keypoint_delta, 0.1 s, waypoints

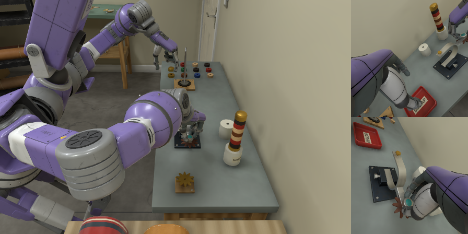R 58 532 628, 0 100 1, 65 -1 76, 18, tips 15 30 124, 23 63 124, 6 63 125, -10 43 56. L -27 407 896, 0 100 0, -97 0 24, 38, tips 15 -10 125, 15 -83 125, 6 -43 75, -10 -40 66. Base. Camera 629, 1 59 81, 100 -2 0

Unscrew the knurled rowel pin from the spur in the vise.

R500500500510500511491500488t500502500i500499500m500499500r500499500 L500500499496501501505501499t500500500i500500500m500500500r500500500 B500500500
